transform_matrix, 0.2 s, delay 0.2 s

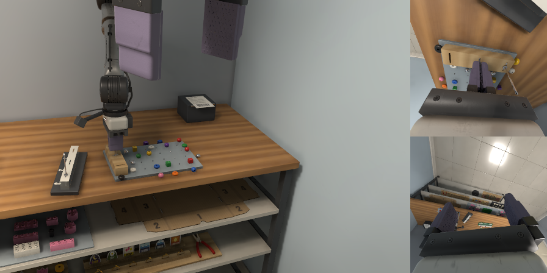R 632 -125 528, 0 0 -100, 0 -100 0, 94. L 43 280 69, 0 0 -100, -89 46 0, 3. Base. Camera 855 -385 610, -54 73 -43, 78 62 8
right matrix: 1.000 0.000 0.000 0.632 0.000 -1.000 0.000 -0.125 0.000 0.000 -1.000 0.528; gripper: 0.094
left matrix: -0.461 -0.888 0.001 0.043 -0.888 0.461 0.003 0.280 -0.003 0.000 -1.000 0.069; gripper: 0.003
base: 0.000 0.000 0.000

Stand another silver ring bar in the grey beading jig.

left matrix: -0.461 -0.888 0.001 0.043 -0.888 0.461 0.003 0.280 -0.003 0.001 -1.000 0.078; gripper: 0.000
